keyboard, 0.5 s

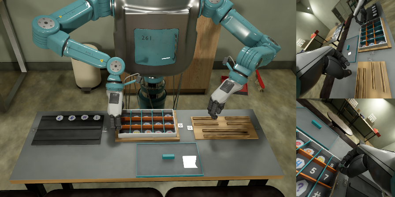R -106 737 690, -1 100 -1, -9 -1 -100, 9, tips 16 36 123, 23 59 125, 6 60 124. L 257 667 689, 0 100 0, 75 0 67, 12, tips 13 -33 124, 21 -61 125, 4 -61 125. Base. Camera 784, 1 66 75, 100 -1 0

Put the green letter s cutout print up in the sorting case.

R> d15 f6 s3 x9
